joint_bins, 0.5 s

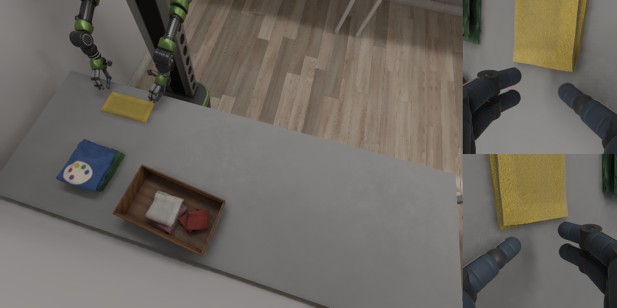R joints -4 -28 100 12 -64 -11, 356 -149 837, 71 26 -65, 68 0 73, 35, tips 0 -27 146, 12 25 147, -12 25 146. L joints -4 -30 99 12 -61 -12, 351 154 836, 73 -26 -63, -65 0 -76, 35, tips 0 26 146, 12 -25 147, -12 -25 146. Torso joints 788. Base. Camera 887 732 1835, -33 -9 -94, -28 96 1

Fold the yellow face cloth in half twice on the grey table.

124 133 139 126 99 138 70 128 128 128 128 128 128 128 128 128 123 124 140 127 119 135 70 128 128 128 128 128 128 128 128 128 128 128 128 128
